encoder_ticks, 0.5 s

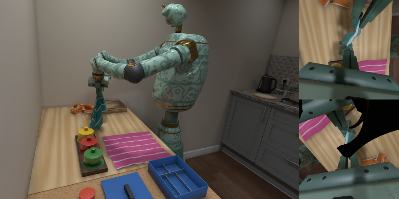R joints 62 11 -60 80 98 -111 6, 496 -4 238, 2 26 -97, 100 -6 1, 9. L joints 68 26 -73 84 106 -97 -7, 498 81 219, 0 -27 -96, -100 -1 0, 2. Torso joints 451. Base. Camera 351 1169 537, -15 -95 -28, -99 12 10
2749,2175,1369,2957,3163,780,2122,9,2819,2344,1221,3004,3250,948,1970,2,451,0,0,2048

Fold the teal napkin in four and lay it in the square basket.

2700,2216,1376,2974,3146,804,2021,5,2771,2347,1199,3057,3178,996,2026,0,451,0,0,2048
